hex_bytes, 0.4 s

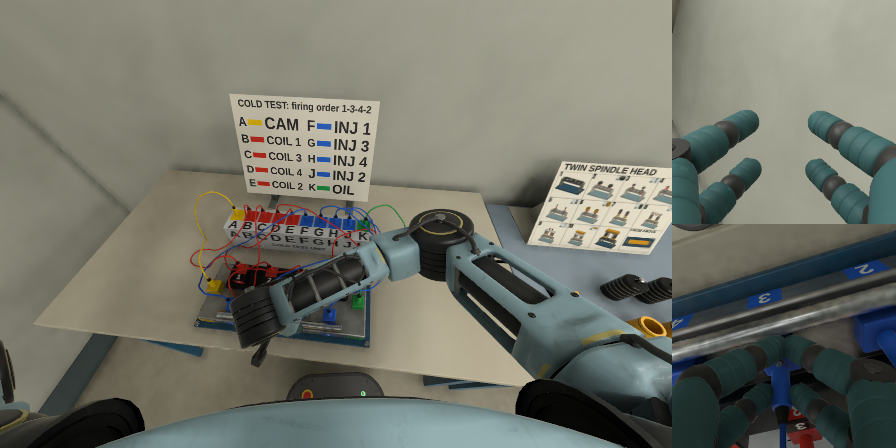R -106 557 159, 4 96 29, -93 -7 36, 0, tips 19 -5 130, 19 6 130, -19 10 130, -19 -14 131. L -423 -51 355, 11 -75 65, 47 62 63, 30, tips 19 23 131, 19 -24 131, -19 -24 131, -19 23 131. Base. Head -2 52. Camera 1470, 0 79 61, 100 0 0

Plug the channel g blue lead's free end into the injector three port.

82C7FF7F77FF85F843FFF800800800800800800800800800800800800800800800800800800B9E800800800800800800800800800800800800800800800800800
